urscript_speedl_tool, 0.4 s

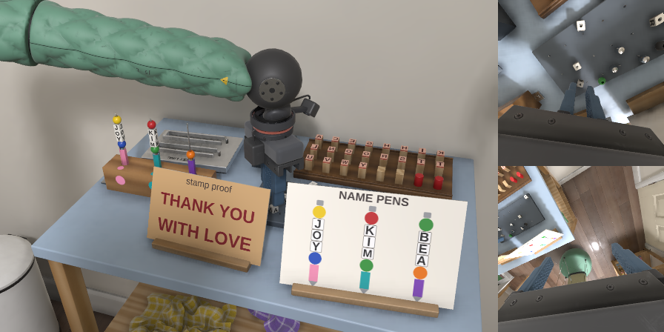R 357 225 442, 0 100 0, 85 0 -52, 110. L 24 502 697, 0 100 0, 47 0 -88, 19. Camera 553, -2 54 84, 100 3 0

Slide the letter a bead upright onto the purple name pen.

speedl(in_tool([0.001, 0.000, 0.001, 0.00, 0.00, 0.00]), a=5) # right
rq_move(0) # right
speedl(in_tool([0.000, -0.007, 0.003, 0.00, 0.00, 0.00]), a=5) # left
rq_move(210) # left
